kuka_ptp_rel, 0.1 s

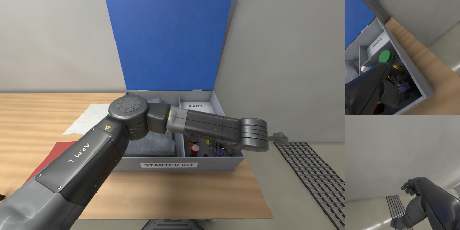R joints 86 93 -44 118 58 -94 55, 399 -529 331, 24 -20 -95, 73 -62 31, 78, tips 15 0 124, 21 93 126, 4 93 125, -13 93 122, -27 92 108. L joints 95 -17 -92 86 63 -93 101, 365 -209 84, -17 1 -98, -98 3 17, 15, tips 16 -30 124, 20 -60 125, 5 -59 125, -13 -55 122, -27 -56 109. Torso joints 233. Base. Head 0 38. Camera 126 -4 525, 72 0 -69, 0 -100 0

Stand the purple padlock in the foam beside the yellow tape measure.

L: PTP_REL {A1 -0.01, A2 -0.02, A3 0.01, A4 0.16, A5 0.00, A6 -0.09, A7 0.16}
L: GRIP(1.3)
L: SET_thumb({thumb_x 0.0, thumb_y 8.0, thumb_z 3.0})
L: SET_index({index_x 0.0, index_y -5.0, index_z 2.0})
L: SET_middle({middle_x 0.0, middle_y -3.0, middle_z 2.0})
